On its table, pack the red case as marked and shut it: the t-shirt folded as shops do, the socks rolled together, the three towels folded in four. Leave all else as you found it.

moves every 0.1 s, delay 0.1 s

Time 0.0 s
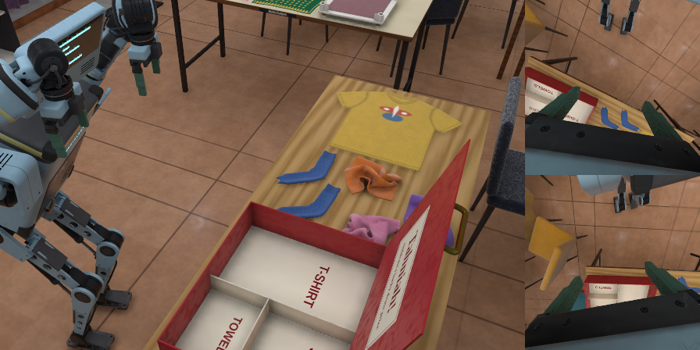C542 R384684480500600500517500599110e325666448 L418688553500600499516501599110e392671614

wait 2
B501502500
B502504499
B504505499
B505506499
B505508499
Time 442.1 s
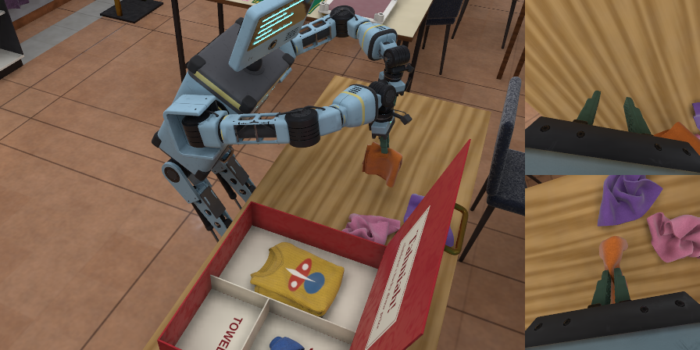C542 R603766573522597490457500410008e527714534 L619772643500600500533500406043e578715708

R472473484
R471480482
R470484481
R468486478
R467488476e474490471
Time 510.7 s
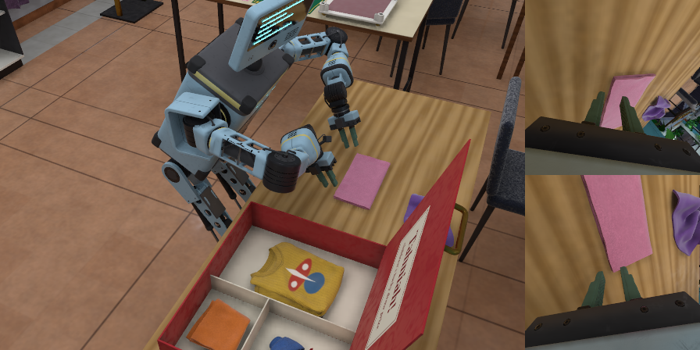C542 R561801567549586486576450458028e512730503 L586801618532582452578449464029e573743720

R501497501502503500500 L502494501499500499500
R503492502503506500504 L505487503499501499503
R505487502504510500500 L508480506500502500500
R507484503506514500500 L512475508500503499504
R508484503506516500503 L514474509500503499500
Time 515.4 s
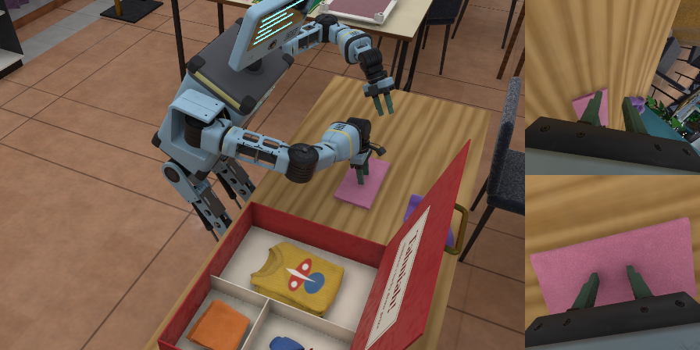C542 R593809584522597489457500410049e528748533 L618775635533581451563443447036e565733730

R500503499
hold
hold
R501503499
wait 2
R500502499500500500495
hold
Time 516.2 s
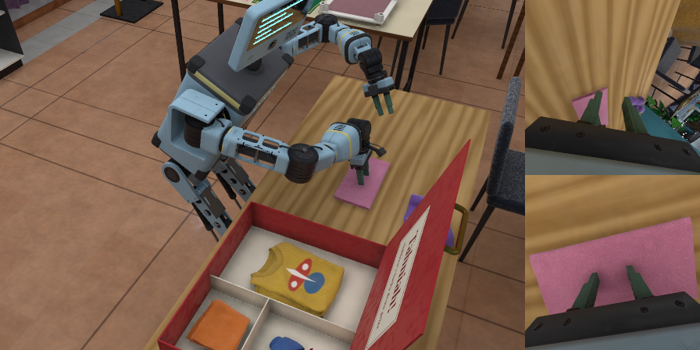C542 R593810584522597489457500410049e528748533 L618774635533581451563443447036e565733730

R500503499500500500495
hold
R500503500500500501494
hold
R500503499500500500497
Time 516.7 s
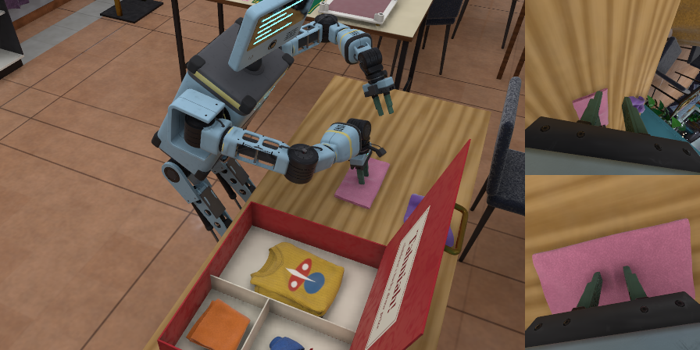C542 R593810584522597490457501410038e528748533 L618774635533581451563443447036e565733730

hold
R500503499499500500496
hold
R500503500500500501493
hold
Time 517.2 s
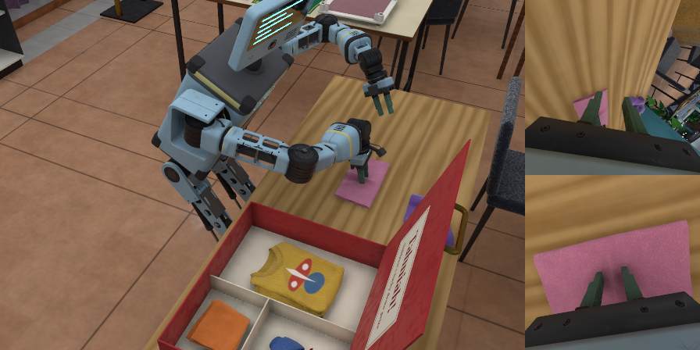C542 R593810584522597490457500410032e528748533 L618774635533581451563443447036e565733730

hold
hold
R499503499500500500494
hold
R500503499499501500497
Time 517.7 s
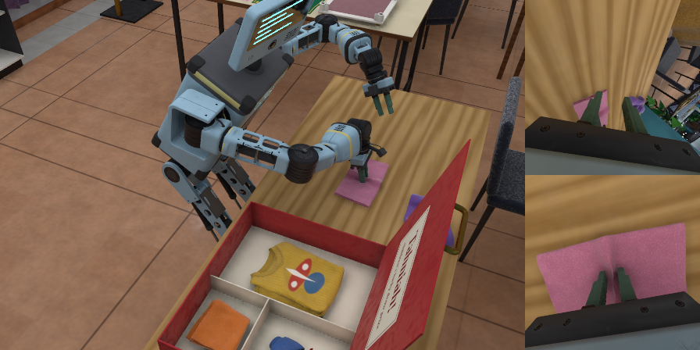C542 R593810584522597490457501410020e528748533 L618775635533581451563443447036e565733730

hold
R500503500500500500495
hold
R499503499500500501494
hold
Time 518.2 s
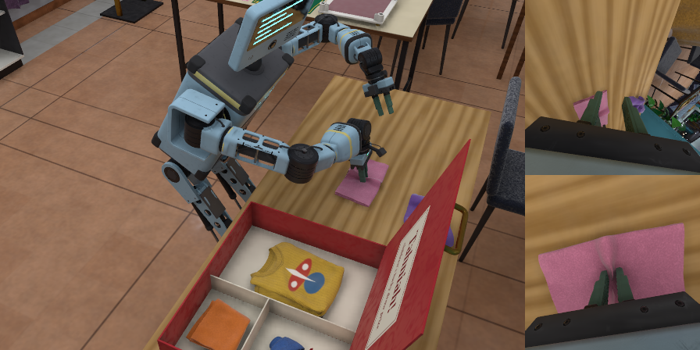C542 R593810584522597490457500410011e528748533 L618774635533581451563443447036e565733730

R500503500500500500495
R500503500500500500495
hold
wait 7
R499498500
R499492500
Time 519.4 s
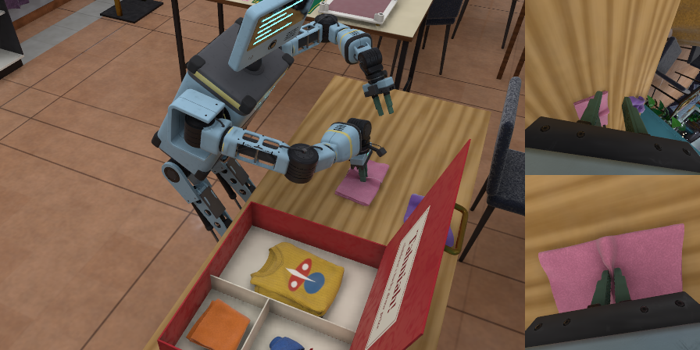C542 R593810584522597490457500410009e528748533 L618774635533581451563443447036e565733730

R500485499
R500478500
R500474500
R500474500
R500475500
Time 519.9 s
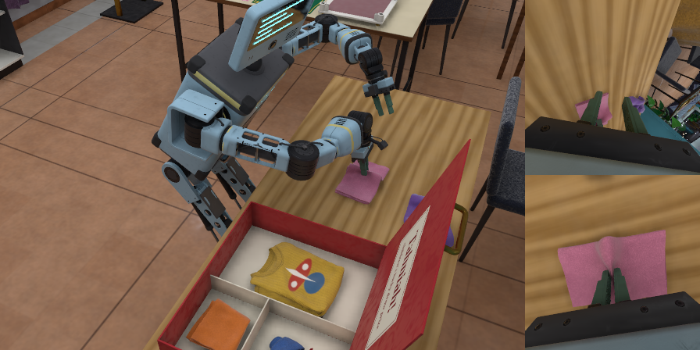C542 R593800583522597490457500410008e528743532 L618774635533581451563443447036e565733730

R500475500
R499475500
R498474499
R498475498
R498475498
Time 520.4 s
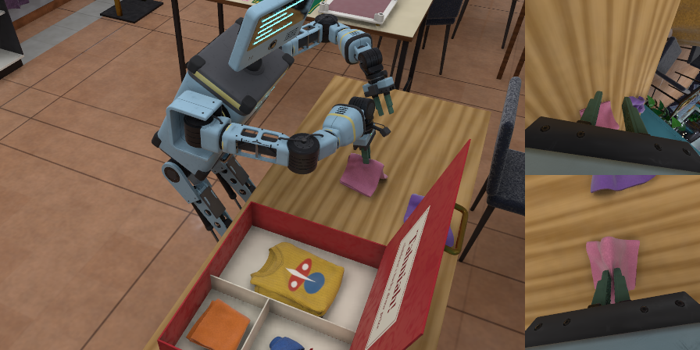C542 R593786583522597489457500410008e529736531 L618775635533581451563443447036e565733730

R497475498
R497476498
R497481498
R498487499
R499494499
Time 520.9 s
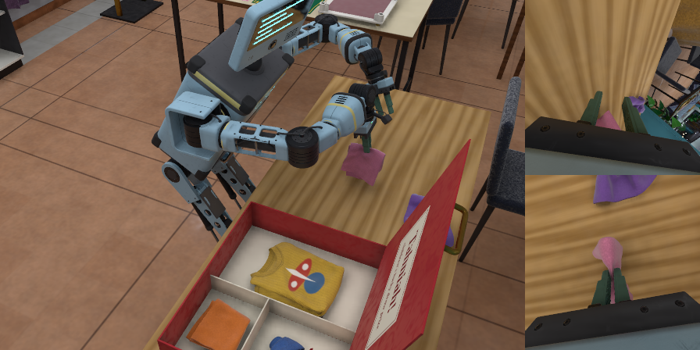C542 R591773582522597490457500410008e528729530 L618775635533581451563443447036e565733730

hold
hold
hold
hold
hold
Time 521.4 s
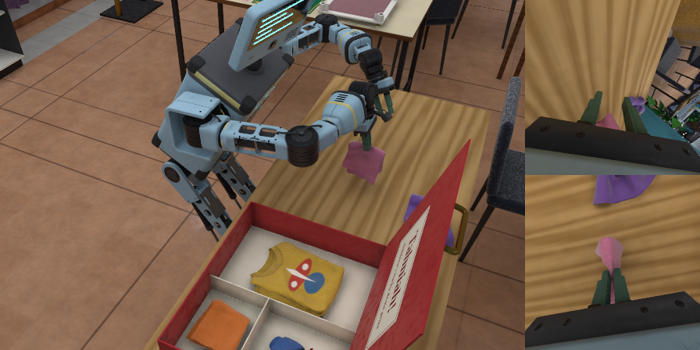C542 R591772582522597490457500410008e528728530 L618775635532581451563443447036e565733730

hold
hold
hold
hold
hold
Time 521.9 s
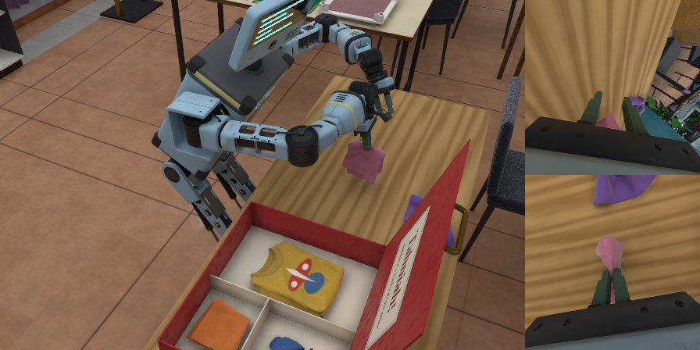C542 R591772582522597489457500410008e528728530 L618775635533581451563443447036e565733730

hold
hold
hold
hold
hold
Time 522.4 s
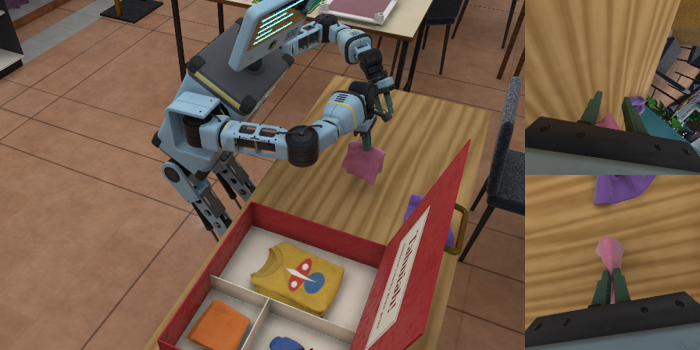C542 R591772582522597489457500410008e528728530 L618775635533581451563443447036e565733730

hold
hold
hold
hold
hold
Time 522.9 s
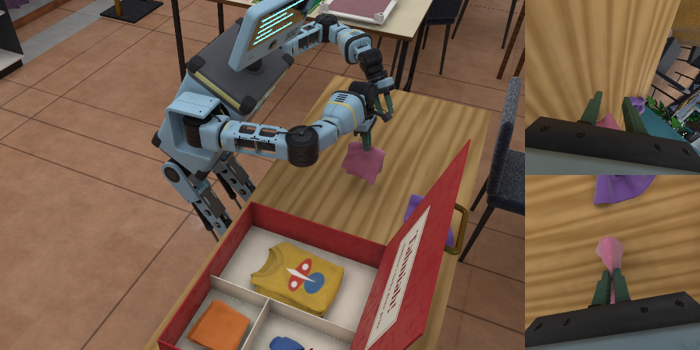C542 R591772582522597489457500410008e528728530 L618775635533581451563443447036e565733730

hold
hold
hold
hold
hold
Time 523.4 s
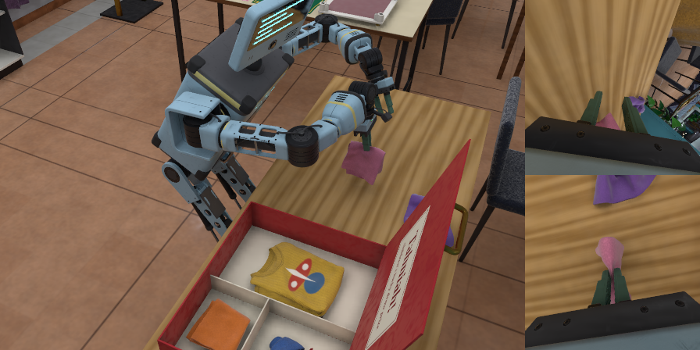C542 R591772582522597489457500410008e528728530 L618775635533581451563443447036e565733730

hold
R497491496
R493481490
R487471483
R481466477
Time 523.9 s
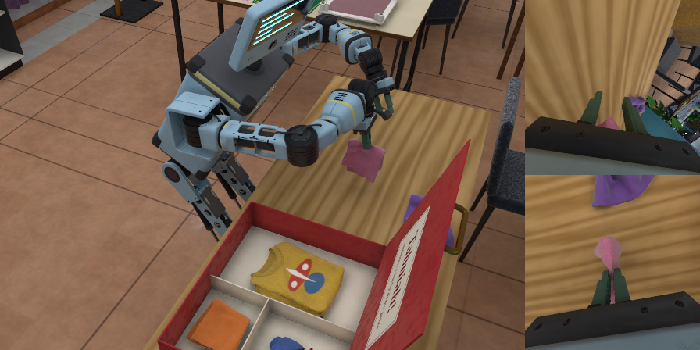C542 R590768580522597489457500410008e527726528 L618775635532581451563443447036e565733730

R478468474e483478474
R477475472500501501500e479475473 Le500501500
R474480470e477480472
R472483469499500501500e473481471
R469485468e470482471
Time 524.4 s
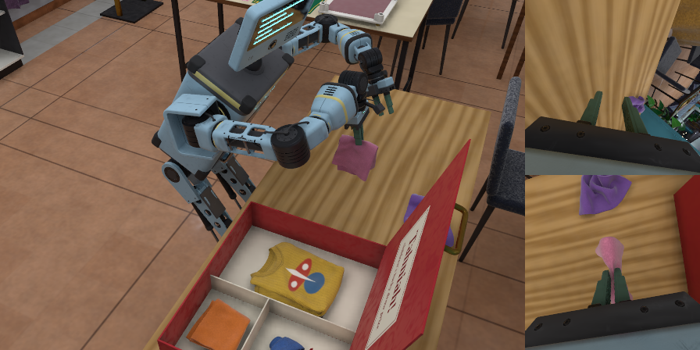C542 R578752565522597489456500410008e517716513 L618774635532581451563443447036e565733730

R467486467
R466488466500500501500e465491471
R465490465499500502500e462489473
R465492465e460493474
R466494465
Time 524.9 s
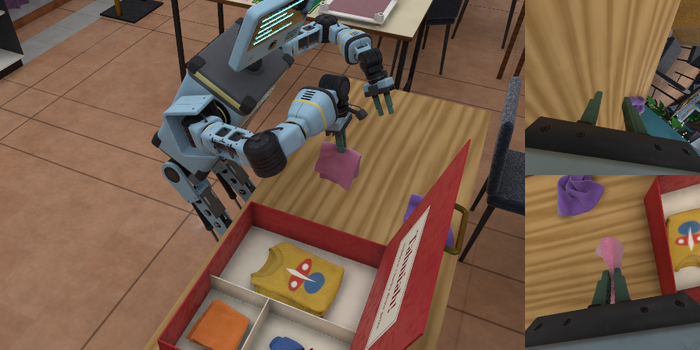C542 R561745545521597487457498410008e498708496 L618774635532581451563443447036e565733730

R466497465499500501500
R467499465
R468500465499500501500
R468500465
R467501465499500502500
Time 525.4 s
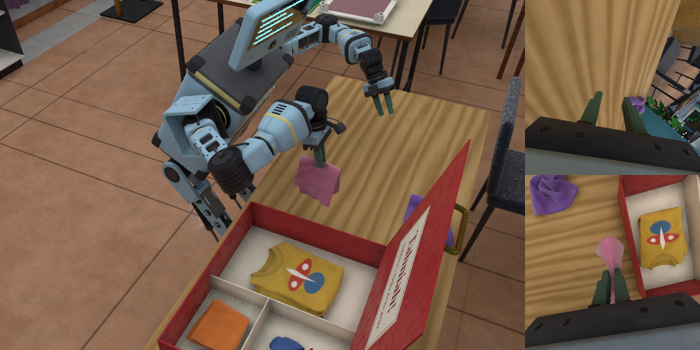C542 R543743525521597486457496410008e476712483 L618775635532581451563443447036e565733730

R468501465e457509490
R468500465e456509493
R468500465499500501500e457512495
R468501464e458513498
R468501464499500501500
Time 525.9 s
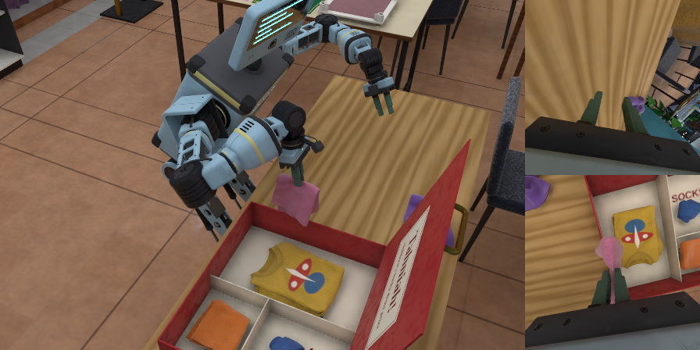C542 R525744505519597484457494410008e452718477 L618775635532581451563443447036e565733730

R468501464
R469501464499500501500
R470501464
R471501463
R471501463498500501500
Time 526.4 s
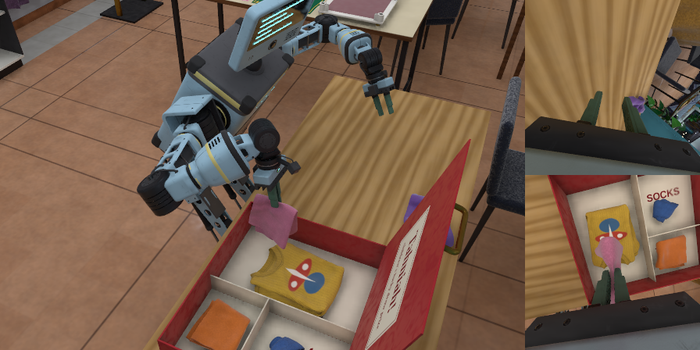C542 R508744484518597483457492410008e430726478 L618774635533581451563443447036e565733730

R472501463
R473502462
R473503462
R473504461498500501500
R474505461497500501500
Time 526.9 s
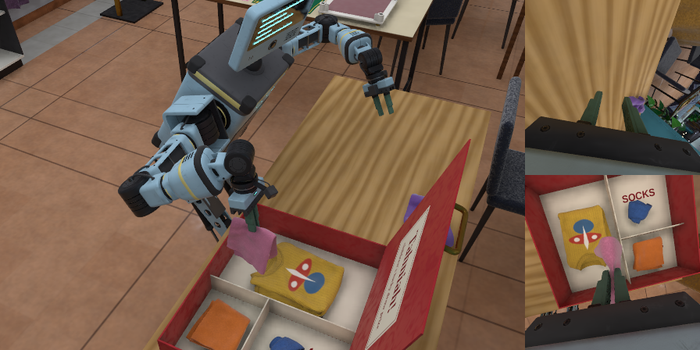C542 R493745462517597481457490410008e417731482 L618775635532581451563443447036e565733730

R475506461
R475507461498500501500
R474508461
R475509461498500500500
R476510460497500500500
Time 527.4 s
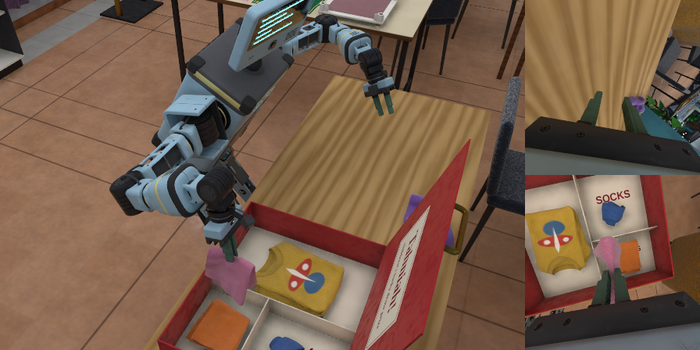C542 R479749439515596478457486411008e411733485 L618775635532581451563443447036e565733730

R477510461497500501500e501503499
R482507469
R489505479 L500500500
R495502489
hold
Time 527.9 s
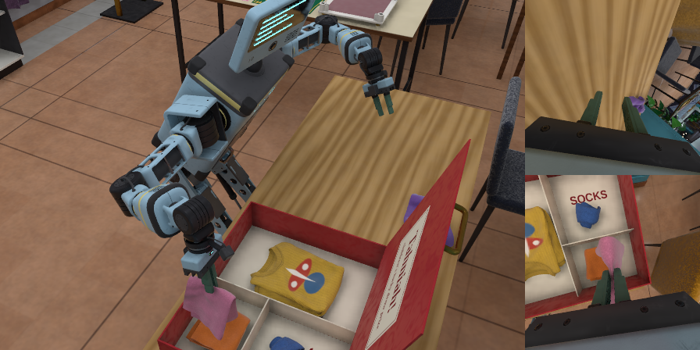C542 R469753421515596475457484411008e411733485 L618774635533581451563443447036e565734730

hold
hold
hold
hold
hold
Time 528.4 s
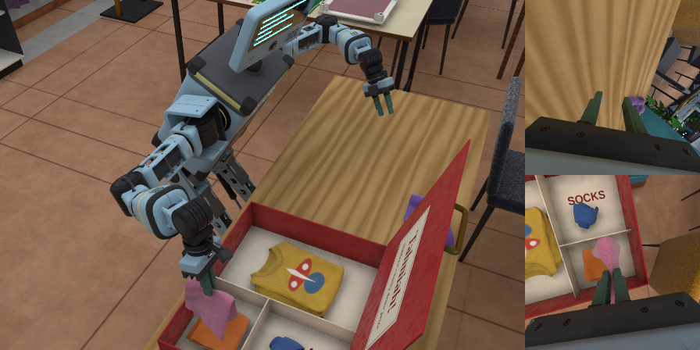C542 R468754420515596475457483411008e411733485 L618775635533581451563443447036e565734730

R500500500499500501500
hold
hold
hold
hold
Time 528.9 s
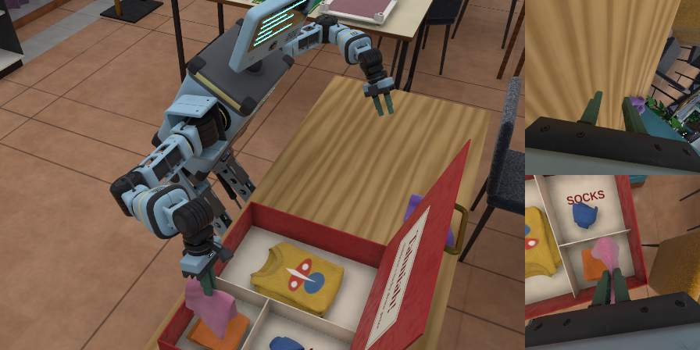C542 R468754420514596474457482411008e411733485 L618775635532581451563443447036e565734730

hold
hold
hold
hold
hold
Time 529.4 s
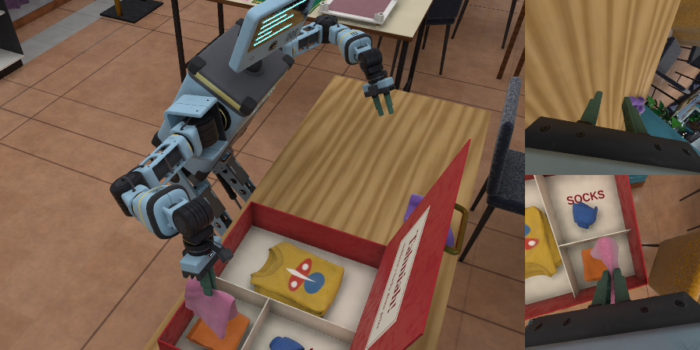C542 R468754420514596474457482411008e411733485 L618775635532581451563443447036e565734730

hold
hold
hold
hold
hold
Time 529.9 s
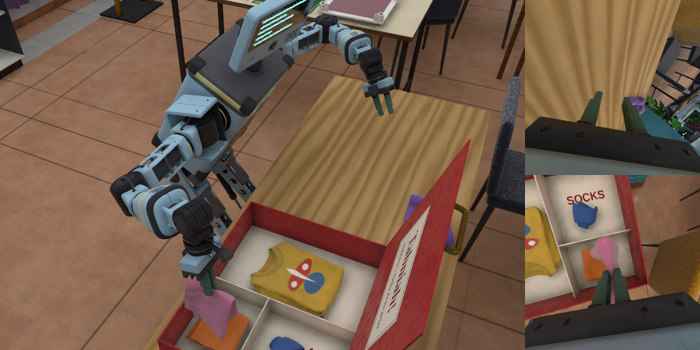C542 R468754420514596474457482411008e411733485 L618775635533581451563443447036e565734730

hold
hold
hold
hold
hold
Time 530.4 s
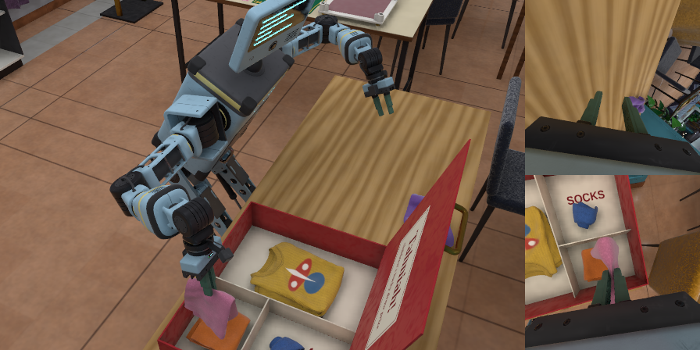C542 R468754420514596474457482411008e411733485 L618775635533581451563443447036e565734730

hold
hold
hold
hold
hold
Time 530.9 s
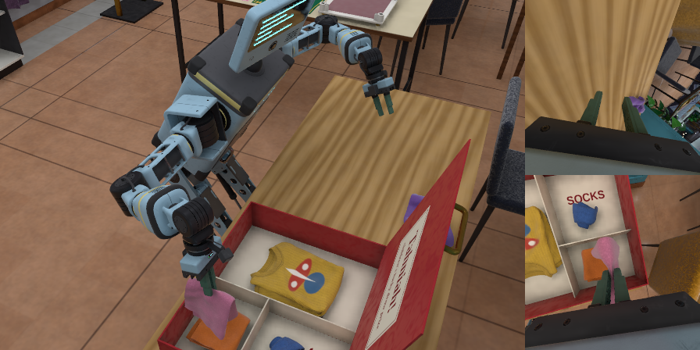C542 R468754420514596474457482411008e411733485 L618775635533581451563443447036e565734730

hold
hold
hold
hold
hold
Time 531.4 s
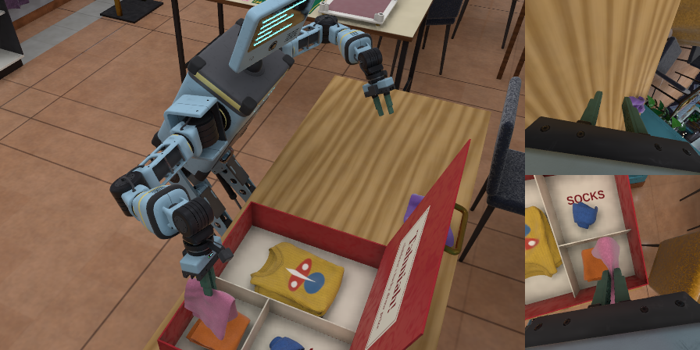C542 R468754420514596474457482411008e411733485 L618775635533581451563443447036e565734730

hold
hold
hold
hold
hold
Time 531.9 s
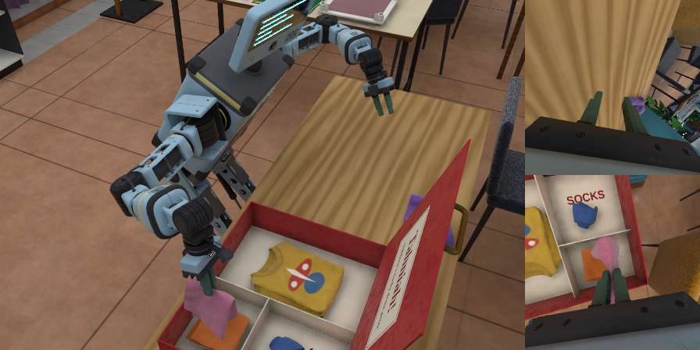C542 R468754420514596474457482411008e411733485 L618775635533581451563443447036e565734730

hold
hold
hold
hold
hold
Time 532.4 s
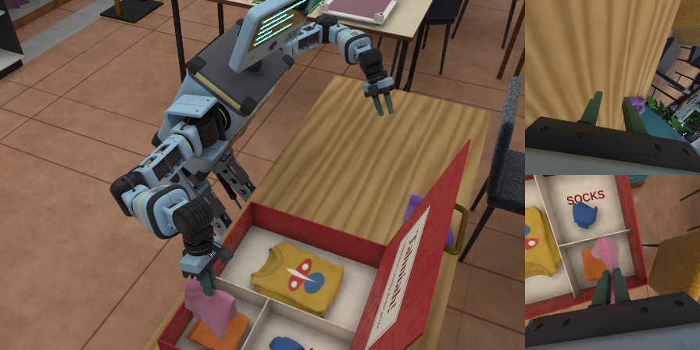C542 R468754420514596474457482411008e411733485 L618775635533581451563443447036e565734730

hold
R500504499499500500500
R500510497498500500500
R499516495497501501500
R498519493496501502500
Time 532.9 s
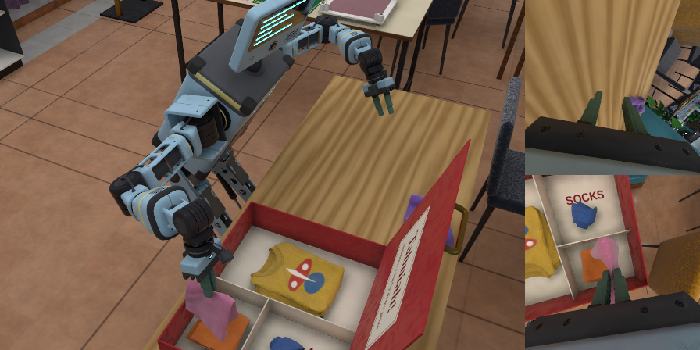C542 R468756419514595473457481412008e410733486 L618775635533581451563443447036e565734730

R496519491496500502500
R495518489496500502500
R494515487496500502500
R493513485496500502500
R491511482496500502500
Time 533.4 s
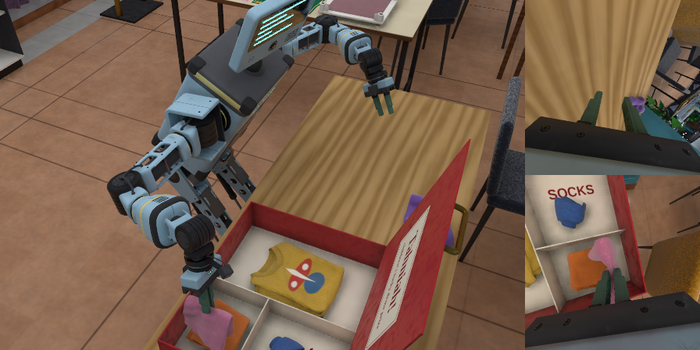C542 R466766414510594466458473413008e408734487 L618775635533581451563443447036e565734730

R490509480496500502500
R491509482496500502500
R493511486496500501500
R496514494497500501500
R499518500e496505502 Le499500500
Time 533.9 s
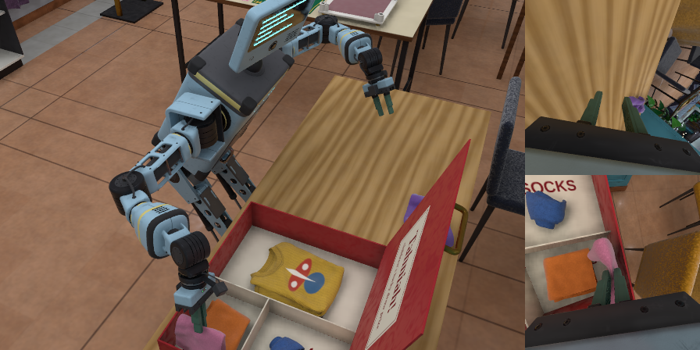C542 R462772404508591460459466415008e409734486 L618775635533581451563443447036e565734730

R502520505
R504518507
R505516511
R507514514
R508513516
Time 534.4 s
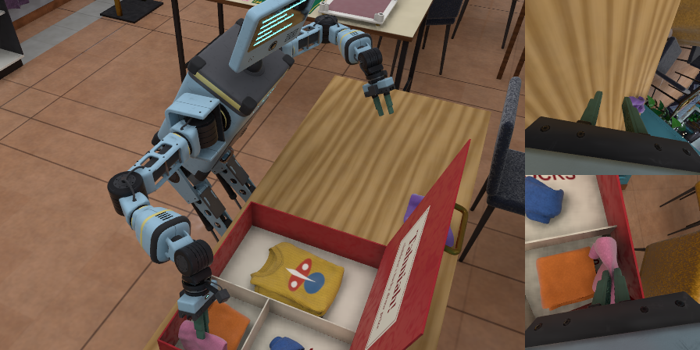C542 R463782407507591459459465416008e407735487 L618775635533581451563443447036e565734730

R509512518
R509511518
R508511517
R508511517501500500500
R509510517e498504502 Le499500500
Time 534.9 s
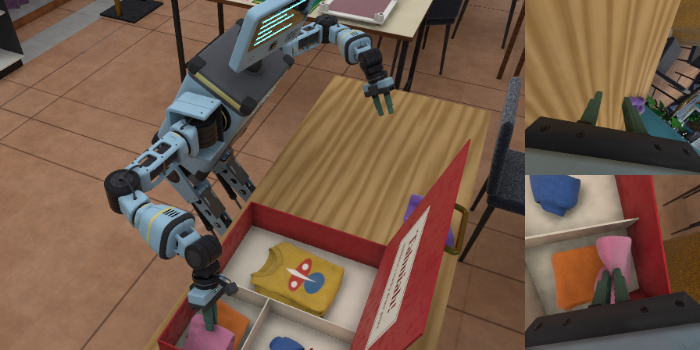C542 R468788417507591459459465416008e404735489 L618775635532581451563443447036e565734730

R509510517501500499500
R509510517502500499500
R508511518503500499500
R509510517503500499500
R509510517503500498500
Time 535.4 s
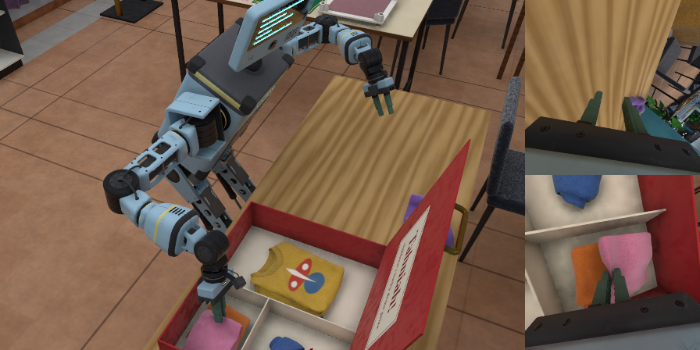C542 R472794426509592462459468415008e403736490 L618775635532581451563443447036e565734730

R509510517504500498500
R509509518504500498500
R509508517504500498500
R507506514504500498500
R505504510
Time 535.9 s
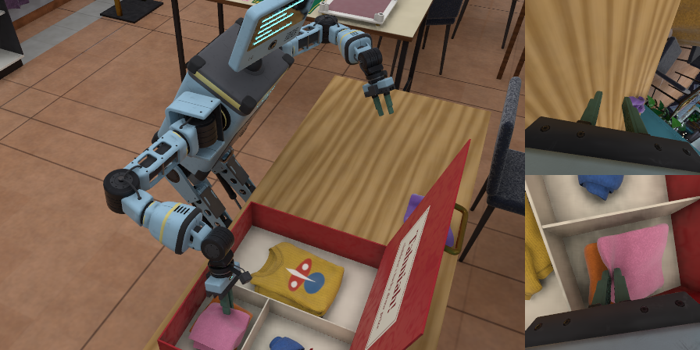C542 R477799436512594468458476413008e403736490 L618775635532581451563443447036e565734730

R502502505502500499500
hold
hold
hold
R501501501500500500508
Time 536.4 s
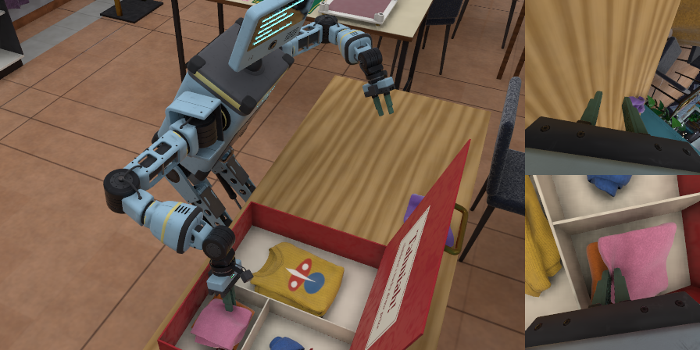C542 R478800439513595471457479412008e403736490 L618775635533581451563443447036e565734730

R501501501500500500518
R501500501
R500499501501500500508
R500498501
R501496501
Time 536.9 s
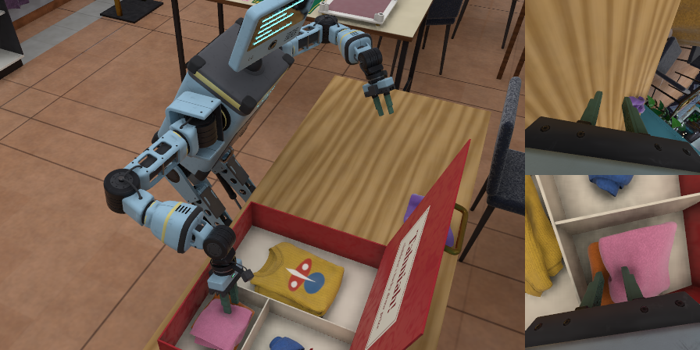C542 R478800439513595471458479412034e403736490 L618775635533581451563443447036e565734730

R501494501
R501492502
R500487503e496503502
R498481504e495504504 Le500496500
R498475504
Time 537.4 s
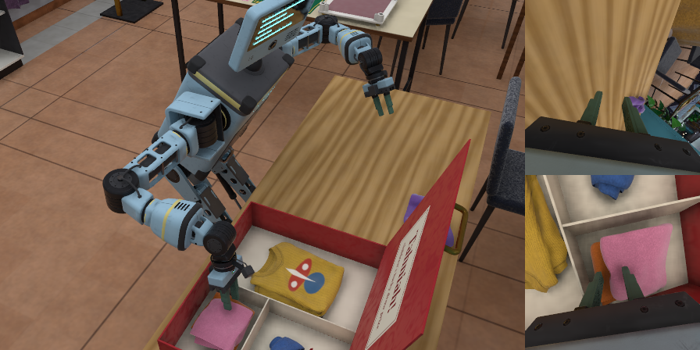C542 R479796440513595471457479412034e402736491 L618775635532581451563443447036e565734730

R498470502
R498467499
R498467496
R499472495
R499478496
